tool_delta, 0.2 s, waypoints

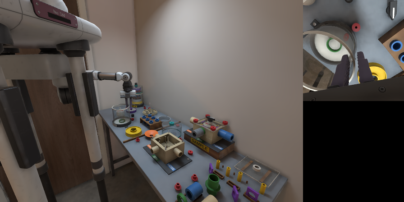R -179 352 980, 0 100 0, 100 0 7, 17. Base. Camera 491, -1 31 95, 100 2 0

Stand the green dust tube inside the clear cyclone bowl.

R499501479500500500500
